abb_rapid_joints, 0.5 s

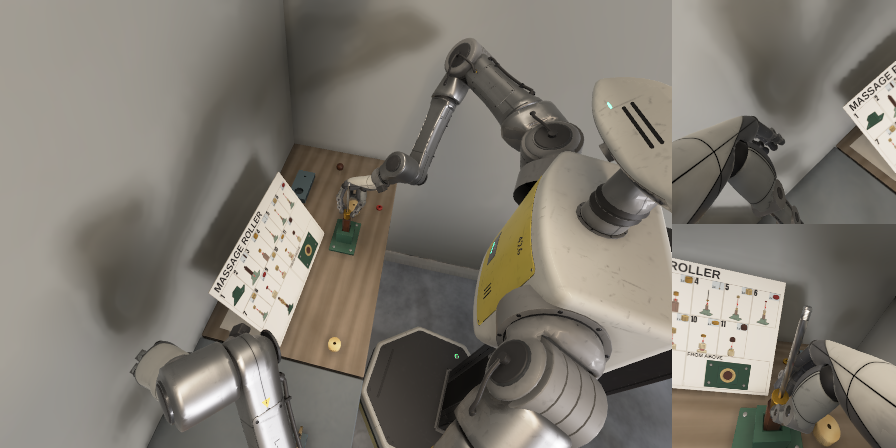R joints 68 73 -119 129 -8 -48 144, 513 -223 149, 6 36 -93, 98 -19 -1, 19, tips 15 31 134, 26 66 135, 7 66 135, -11 47 61. L joints 23 53 -2 126 47 -98 36, 581 398 339, 0 0 -100, -100 0 0, 104, tips 9 10 133, 25 -112 135, 7 -113 135, -11 -113 131. Torso joints 840. Base. Camera 304 431 982, 21 -56 -80, -92 -40 4
T_ROB_R: MoveAbsJ [68.4,72.7,-118.7,128.7,-8.4,-48.2,144.4], vmax, fine, tool0;
T_ROB_R: g_MoveTo 18.9;
T_ROB_R: Set_thumb [15.3,31.1,134.4];
T_ROB_R: Set_index [25.7,66.3,135.3];
T_ROB_R: Set_middle [7.0,66.0,135.2];
T_ROB_R: Set_ring [-10.7,46.6,60.5];
T_ROB_L: MoveAbsJ [22.8,53.1,-2.4,126.3,47.5,-97.6,35.6], vmax, fine, tool0;
T_ROB_L: g_MoveTo 103.7;
T_ROB_L: Set_thumb [8.8,9.9,133.1];
T_ROB_L: Set_index [24.9,-112.5,134.8];
T_ROB_L: Set_middle [6.5,-112.6,135.3];
T_ROB_L: Set_ring [-11.3,-113.2,131.3];
Set_torso [839.9];
Set_base [0.0,0.0,0.0];

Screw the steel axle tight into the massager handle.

T_ROB_R: MoveAbsJ [65.5,70.5,-116.2,131.5,-4.6,-59.6,147.3], vmax, fine, tool0;
T_ROB_R: g_MoveTo 3.7;
T_ROB_R: Set_thumb [17.3,45.8,130.4];
T_ROB_R: Set_index [24.6,61.0,133.7];
T_ROB_R: Set_middle [6.6,60.0,132.4];
T_ROB_R: Set_ring [-10.7,46.6,60.6];
T_ROB_L: MoveAbsJ [22.7,53.1,-2.4,126.3,47.3,-97.5,35.5], vmax, fine, tool0;
Set_torso [841.8];
Set_base [0.1,0.0,0.0];
